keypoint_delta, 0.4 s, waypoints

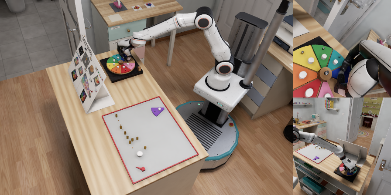R -105 1220 1433, -3 100 2, -62 -3 78, 1, tips 25 48 154, 27 78 156, 9 64 89, -14 61 79, -31 60 72. Base. Camera 1267, 4 75 66, 100 -5 0

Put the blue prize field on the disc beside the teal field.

R500498500497500504502500497t500500500i500499499m500500500r500500500l501500500 B500500500
